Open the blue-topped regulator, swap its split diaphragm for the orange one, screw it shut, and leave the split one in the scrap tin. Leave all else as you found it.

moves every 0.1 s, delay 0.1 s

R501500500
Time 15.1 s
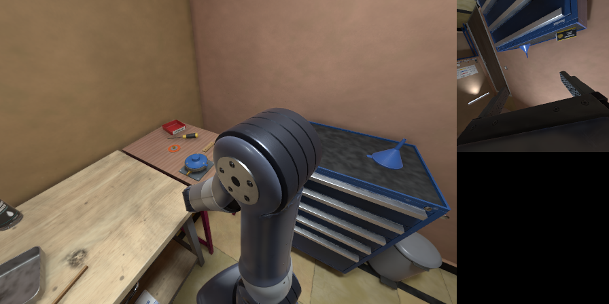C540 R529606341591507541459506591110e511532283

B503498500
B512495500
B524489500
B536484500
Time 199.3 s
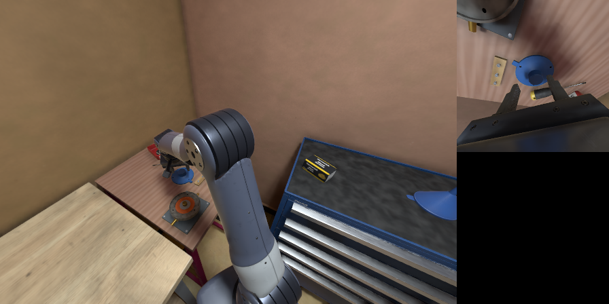C540 R442638380494595531402500481058e496540304

R497510513
R499506505501500500500
hold
hold
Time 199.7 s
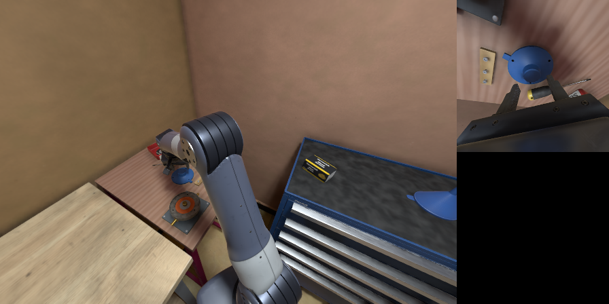C540 R441642386494595532402500482058e492544310

hold
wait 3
R501499498
hold
hold
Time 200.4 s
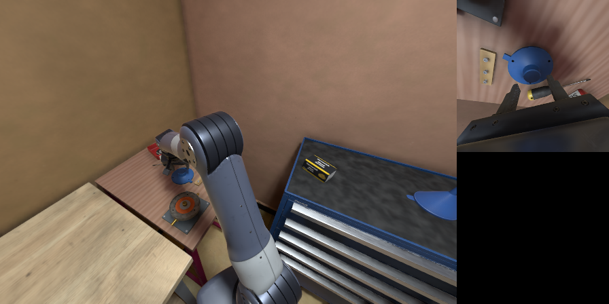C540 R441642385494595532402500482058e492544310

hold
R501507499
R501515499
R500518499
R500516499
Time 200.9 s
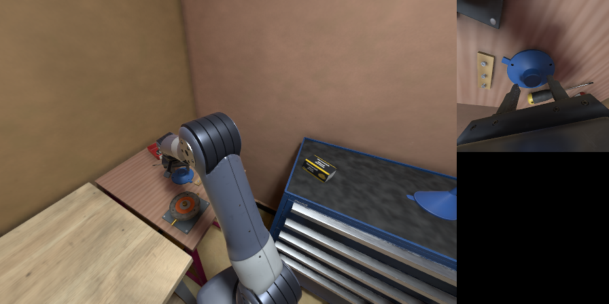C540 R441646385494595532402500482058e492545311

R501509499
hold
hold
R501499500500500500493
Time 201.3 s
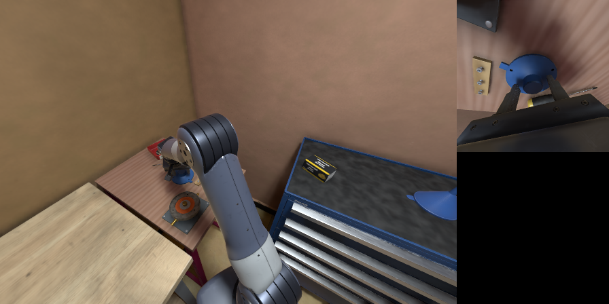C540 R441649385494595532402500482058e490546312

hold
R501500500500500500493
R501500499500500500493
R501499499500500500493
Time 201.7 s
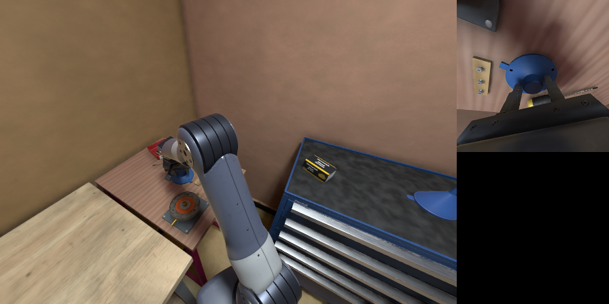C540 R441650385494595532402500482044e490546312

R501499499500500500493
R501499500500500500493
R501499500500500500493
hold
R501499500500500500493
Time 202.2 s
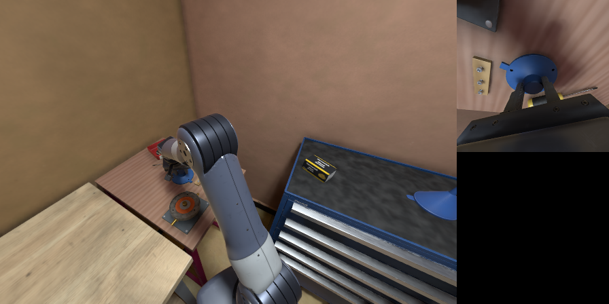C540 R441650385495595532402500482038e490546312

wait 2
R501489499
R502477498
R504467490
R506462481500499501500
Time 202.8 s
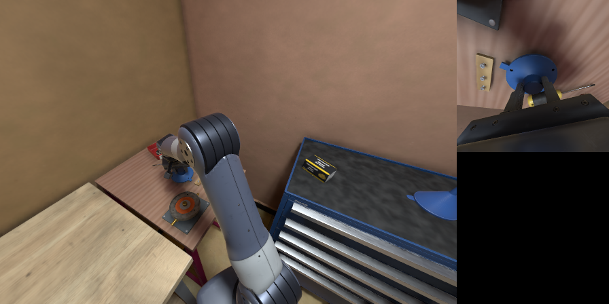C540 R441645385495595532402500482038e492545310

R510469469500497501500
R514481459500495500500
R516489453500494499500
R516493451500495500500
